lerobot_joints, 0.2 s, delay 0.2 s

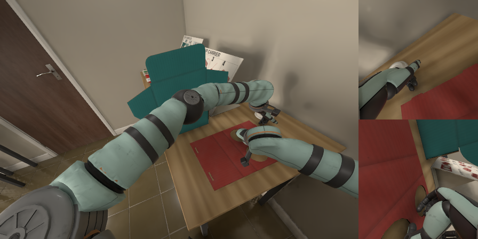R joints 87 30 -71 93 57 -81 50, 599 40 800, 37 -28 -88, 61 80 0, 17, tips 13 13 90, 15 49 91, 5 37 63. L joints 110 22 -105 39 135 -61 31, 696 13 812, -27 2 -96, -89 39 26, 0, tips 55 -80 67, 19 -62 85, 4 -64 90. Torso joints 138. Base. Head 34 29. Camera 213 52 1251, 57 49 -66, 54 -83 -15
{"right_j1.pos": 87.0, "right_j2.pos": 29.5, "right_j3.pos": -70.6, "right_j4.pos": 93.3, "right_j5.pos": 57.3, "right_j6.pos": -80.8, "right_j7.pos": 49.9, "right_grip.pos": 21, "right_thumb_x.pos": 13.1, "right_thumb_y.pos": 13.5, "right_thumb_z.pos": 90.3, "right_index_x.pos": 15.3, "right_index_y.pos": 49.2, "right_index_z.pos": 91.0, "right_middle_x.pos": 5.4, "right_middle_y.pos": 36.6, "right_middle_z.pos": 62.7, "left_j1.pos": 110.3, "left_j2.pos": 21.6, "left_j3.pos": -105.4, "left_j4.pos": 38.9, "left_j5.pos": 134.5, "left_j6.pos": -61.1, "left_j7.pos": 30.6, "left_grip.pos": 0, "left_thumb_x.pos": 54.6, "left_thumb_y.pos": -80.1, "left_thumb_z.pos": 66.7, "left_index_x.pos": 19.1, "left_index_y.pos": -61.7, "left_index_z.pos": 84.8, "left_middle_x.pos": 4.1, "left_middle_y.pos": -63.7, "left_middle_z.pos": 90.2, "t1.pos": 137.7, "forward.pos": 0.0, "left.pos": 0.0, "turn_left.pos": 0.0, "pan.pos": 34.2, "tilt.pos": 28.6}

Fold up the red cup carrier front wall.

{"right_j1.pos": 86.8, "right_j2.pos": 29.5, "right_j3.pos": -70.8, "right_j4.pos": 93.0, "right_j5.pos": 57.2, "right_j6.pos": -80.5, "right_j7.pos": 49.6, "right_grip.pos": 1, "right_thumb_x.pos": 13.1, "right_thumb_y.pos": 17.5, "right_thumb_z.pos": 89.4, "right_index_x.pos": 15.2, "right_index_y.pos": 46.9, "right_index_z.pos": 89.8, "right_middle_x.pos": 5.5, "right_middle_y.pos": 36.7, "right_middle_z.pos": 57.5, "left_j1.pos": 110.1, "left_j2.pos": 21.2, "left_j3.pos": -105.2, "left_j4.pos": 38.0, "left_j5.pos": 134.8, "left_j6.pos": -61.4, "left_j7.pos": 30.3, "left_grip.pos": 0, "left_thumb_x.pos": 54.7, "left_thumb_y.pos": -80.2, "left_thumb_z.pos": 66.6, "left_index_x.pos": 19.1, "left_index_y.pos": -61.6, "left_index_z.pos": 84.9, "left_middle_x.pos": 4.1, "left_middle_y.pos": -63.5, "left_middle_z.pos": 90.2, "t1.pos": 137.4, "forward.pos": 0.1, "left.pos": 0.0, "turn_left.pos": 0.0, "pan.pos": 34.2, "tilt.pos": 28.6}
